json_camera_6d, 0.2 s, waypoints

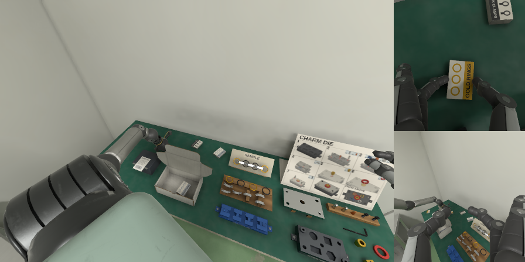R 393 63 322, -53 -51 67, 84 -27 46, 32, tips 0 -26 145, 23 101 131, 0 24 146, -23 101 131. L -180 132 1021, 31 47 83, 71 46 -53, 45, tips 0 35 145, 23 -93 137, 0 -28 146, -23 -93 137. Base. Camera 1655, 0 -74 -67
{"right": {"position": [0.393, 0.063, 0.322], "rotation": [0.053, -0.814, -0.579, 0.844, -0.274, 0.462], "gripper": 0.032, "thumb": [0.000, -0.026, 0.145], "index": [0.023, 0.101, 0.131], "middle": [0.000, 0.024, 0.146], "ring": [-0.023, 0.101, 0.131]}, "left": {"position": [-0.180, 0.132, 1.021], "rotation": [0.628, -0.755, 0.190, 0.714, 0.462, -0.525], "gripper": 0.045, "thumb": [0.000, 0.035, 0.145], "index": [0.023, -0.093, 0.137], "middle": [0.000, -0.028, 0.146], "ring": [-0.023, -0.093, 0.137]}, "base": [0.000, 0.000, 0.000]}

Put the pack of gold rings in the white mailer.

{"right": {"position": [0.393, 0.063, 0.322], "rotation": [0.053, -0.813, -0.580, 0.843, -0.274, 0.462], "gripper": 0.033, "thumb": [0.000, -0.026, 0.145], "index": [0.023, 0.103, 0.129], "middle": [0.000, 0.024, 0.146], "ring": [-0.023, 0.103, 0.129]}, "left": {"position": [-0.183, 0.109, 1.002], "rotation": [0.625, -0.758, 0.186, 0.716, 0.462, -0.524], "gripper": 0.031, "thumb": [0.000, 0.024, 0.143], "index": [0.023, -0.084, 0.142], "middle": [0.000, -0.013, 0.142], "ring": [-0.023, -0.084, 0.142]}, "base": [0.000, 0.000, 0.000]}
